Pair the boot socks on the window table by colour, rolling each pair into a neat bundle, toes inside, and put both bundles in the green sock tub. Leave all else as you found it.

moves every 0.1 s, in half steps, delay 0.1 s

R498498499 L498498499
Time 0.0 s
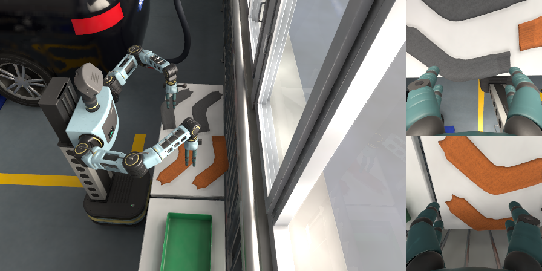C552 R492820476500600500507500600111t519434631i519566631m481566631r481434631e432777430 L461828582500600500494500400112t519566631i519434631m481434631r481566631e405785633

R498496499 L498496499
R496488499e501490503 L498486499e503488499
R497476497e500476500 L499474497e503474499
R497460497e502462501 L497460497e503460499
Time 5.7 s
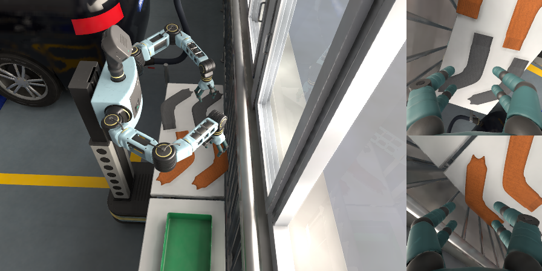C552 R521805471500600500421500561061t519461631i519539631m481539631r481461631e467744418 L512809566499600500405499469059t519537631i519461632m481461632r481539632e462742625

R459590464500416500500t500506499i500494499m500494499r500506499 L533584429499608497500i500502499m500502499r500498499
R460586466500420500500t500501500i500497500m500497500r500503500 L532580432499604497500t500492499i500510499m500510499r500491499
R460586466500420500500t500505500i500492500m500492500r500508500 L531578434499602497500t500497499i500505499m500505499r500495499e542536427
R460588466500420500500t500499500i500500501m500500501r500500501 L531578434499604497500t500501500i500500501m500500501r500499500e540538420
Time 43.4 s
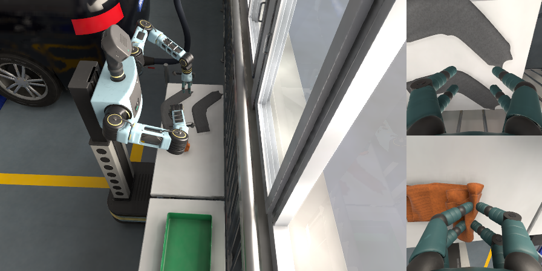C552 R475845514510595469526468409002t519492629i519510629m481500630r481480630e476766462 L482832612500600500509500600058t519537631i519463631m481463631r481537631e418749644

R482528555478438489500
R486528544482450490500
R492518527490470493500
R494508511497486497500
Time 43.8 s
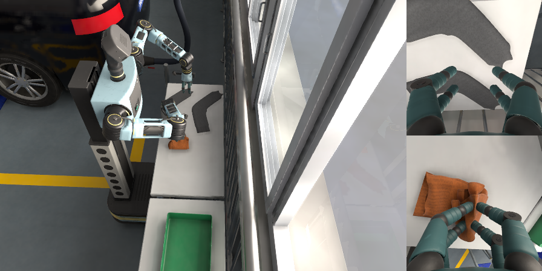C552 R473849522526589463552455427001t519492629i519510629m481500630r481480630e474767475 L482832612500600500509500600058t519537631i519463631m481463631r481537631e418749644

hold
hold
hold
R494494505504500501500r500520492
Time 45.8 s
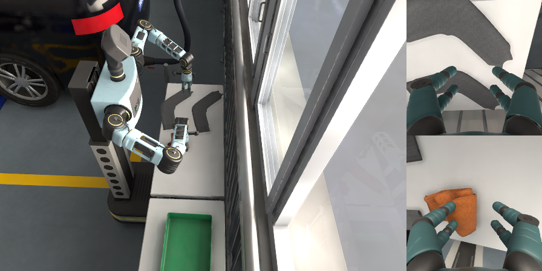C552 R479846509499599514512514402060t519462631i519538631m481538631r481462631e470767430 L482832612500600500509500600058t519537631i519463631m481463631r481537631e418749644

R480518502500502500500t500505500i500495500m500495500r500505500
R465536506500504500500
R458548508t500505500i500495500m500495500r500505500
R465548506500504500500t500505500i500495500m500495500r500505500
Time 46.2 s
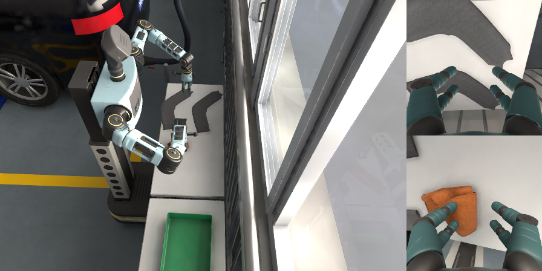C552 R475850510499599514510514401052t519466631i519535631m481535631r481465631e469771431 L482832612500600500509500600058t519537631i519463631m481463631r481537631e418749644

R479542502t500505500i500495500m500495500r500505500
R489532501t500505500i500495500m500495500r500505500
R496520501t500505500i500495500m500495500r500505500
Rt500505500i500495500m500495500
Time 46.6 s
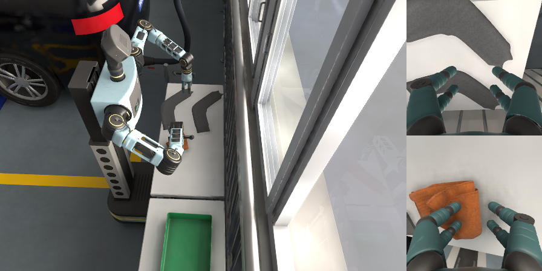C552 R472857511499599514509514401042t519471631i519530631m481530631r481470631e468774432 L482832612500600500509500600058t519537631i519463631m481463631r481537631e418749644

R496510499t500505500i500495500m500495500r500504501
R498510499t500505500i500495500m500495500r500504501
R497510501t500505500i500495500m500495500
Rt500506500i500495500m500495500r500504501
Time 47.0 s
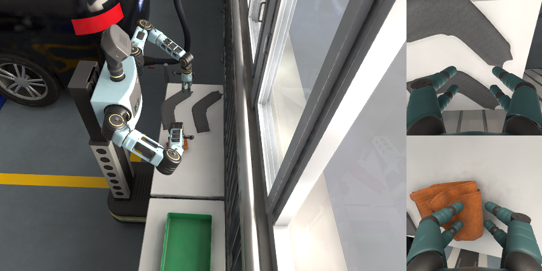C552 R472857512499599515509515402032t519476631i519524631m481524631r481473630e468774433 L482832612500600500509500600058t519537631i519463631m481463631r481537631e418749644

R496510499t500506500i500495500m500495500r500499501
R496510499t500506500i500495500m500495500
R496512499t500501500i500495500m500495500
R498512499i500495500m500495500
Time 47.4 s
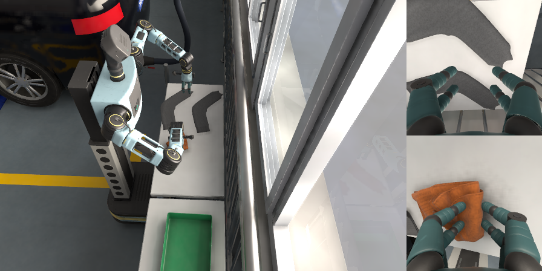C552 R472857513499599515509515402022t519479632i519518631m481519631r481474630e468774433 L482832612500600500509500600058t519537631i519463631m481463631r481537631e419749644

Ri500495500m500495500
Ri500495500m500495500
Ri500495500m500495500
Ri500495500m500495500
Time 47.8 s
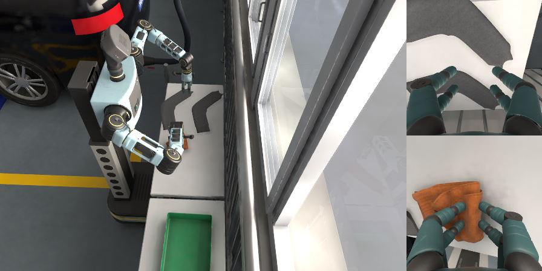C552 R472857513499599515509515402019t519479631i519514631m481514631r481475630e468775433 L482832612500600500509500600058t519537631i519463631m481463631r481537631e419749644

Ri500494500m500494500
Ri500494500m500494500
Ri500494500m500494500
R497510495i500493499m500494499
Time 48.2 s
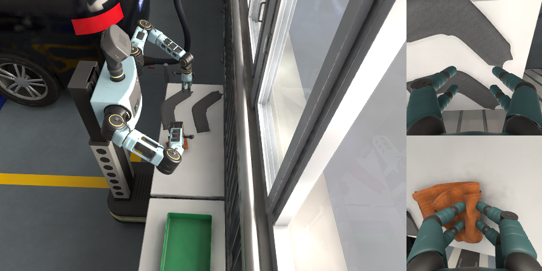C552 R472857513499599515509515402014t519479631i519509632m481508632r481474630e468775433 L482832612500600500509500600058t519537631i519463631m481463631r481537631e419749644

R498504474492500499500i500493499m500493499
R501496452484500497500t500503499i500494498m500495498r500502501
R501482452478498497500t500511497i500487493m500488494r500513498
R499466470473498498500t500517494i500480487m500481488r500524493
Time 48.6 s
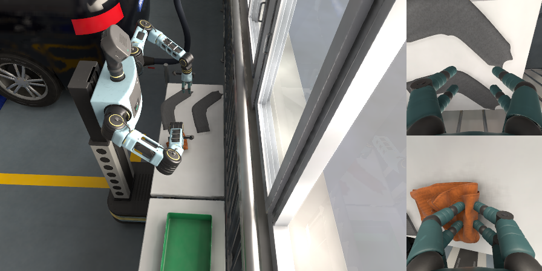C552 R472856508499599511509511401010t519478631i519504632m481503631r481472631e468772431 L482832612500600500509500600058t519537631i519463631m481463631r481537631e418749644

R496450505471496497500t500518493i500478485m500479486r500526491
R492438533469496499500i500479487m500481488
R490438558467492498500
R487446574468490496500
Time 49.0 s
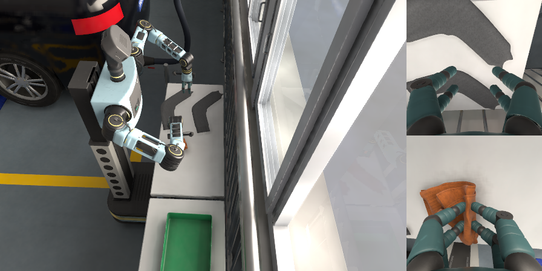C552 R472849508501600497511497401003t519482630i519502630m481500629r481478630e472770437 L482832612500600500509500600058t519537631i519463631m481463631r481537631e418749644

R485464581470490497500
R484480583472490495500
R485506581477490495500
R485528579478488495500
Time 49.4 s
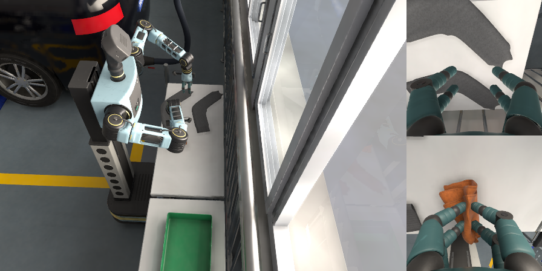C552 R469842523504597475517475405003t519482630i519502630m481500630r481479630e475769466 L482832612500600500509500600058t519537631i519463631m481463631r481537631e418749644

R486540569482490496500m500480487
R490540558487492496500
R493528536
Ri500478486
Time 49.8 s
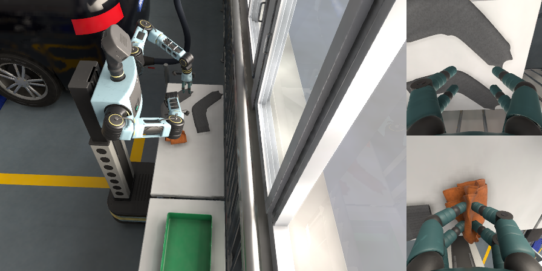C552 R467848535507593465521464409003t519482630i519502630m481501630r481479630e468772483 L482832612500600500509500600058t519537631i519463631m481463631r481537631e418749644

hold
hold
hold
R496494505502498501500i500479487r500520493
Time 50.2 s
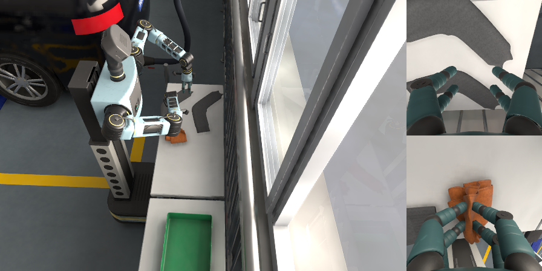C552 R467849536508593465522464409003t519482630i519502630m481501630r481479630e468772483 L482832612500600500509500600058t519537631i519463631m481463631r481537631e418749644

R494484511506500502500t500503501i500493497m500495498r500508500
R495466509514500502500t500476506i500530507m500532508r500480506
R500452500522500505500t500458503i500557503m500560503r500458502
R507464479532504506500t500455498i500562498m500563498r500459499
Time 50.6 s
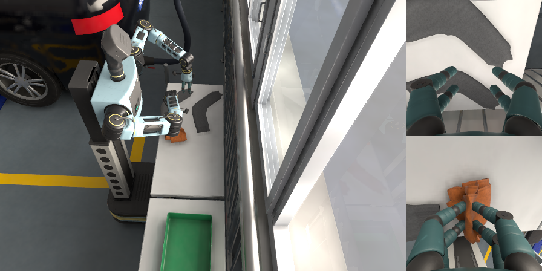C552 R467846538507595470522469407027t519470635i519514635m481514635r481471634e471770480 L482832612500600500509500600058t519537631i519463631m481463631r481537631e418749644

R513486460540508506500t500472495i500542494m500542494r500470496
R517504447542512507500
R518510445537512508500t500497499r500494498
R510508461523510505500i500502499m500502499
